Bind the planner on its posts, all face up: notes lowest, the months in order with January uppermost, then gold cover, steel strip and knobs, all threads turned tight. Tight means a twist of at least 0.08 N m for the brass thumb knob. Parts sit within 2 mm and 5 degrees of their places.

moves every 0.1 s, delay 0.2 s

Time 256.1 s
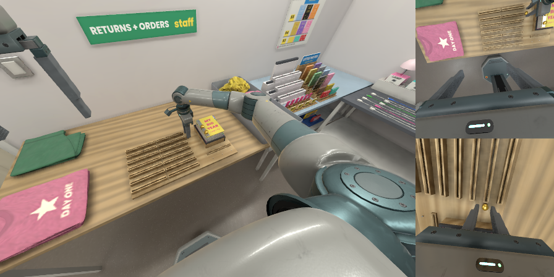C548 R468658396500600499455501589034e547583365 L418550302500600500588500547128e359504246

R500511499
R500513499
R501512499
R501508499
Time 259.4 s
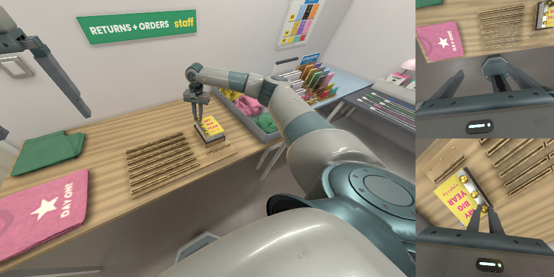C548 R486637406500600500403500525021e562569368 L418550303500600500588500547128e359504246

hold
R500500498
R500501498
R500504498
R500506498
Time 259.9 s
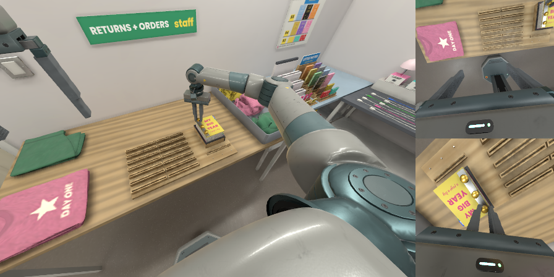C548 R486637407500600500403500525021e562569368 L418550303500600500588500547128e359504246

R500506498
R500505499500503500500
R500504498500523500500
R500504498499545500500
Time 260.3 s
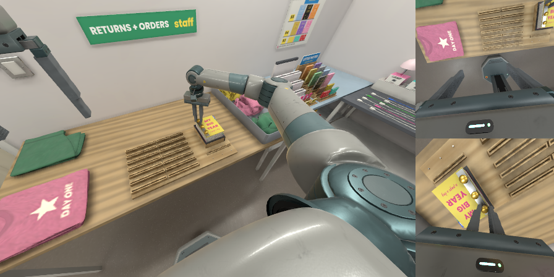C548 R486639406500600500403500525021e562570368 L418550303500600500588500547128e359504246

R499501499500563500500
R500500499500571500500
R500500499500574500500
R500500499500575500500
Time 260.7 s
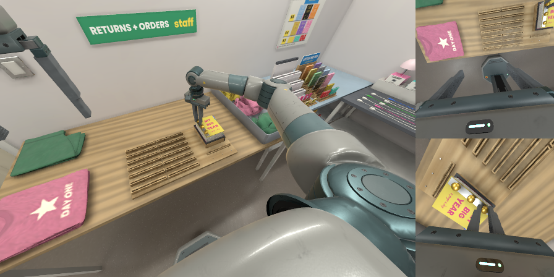C548 R486640406500600500419500559020e562572367 L418550303500600500588500547128e359504246

R500500499500575500500
R501500499500575500500
R501500499500575500500
R501500499500575500500
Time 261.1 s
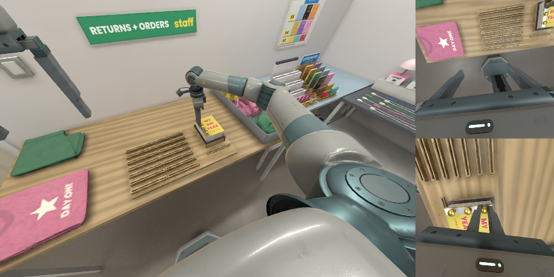C548 R485640407500600500488500599020e561573367 L418550303500600500588500547128e359504246

R501500499500575500500
R501500498500575500500
R501500498500575500500
R501500498499575500500
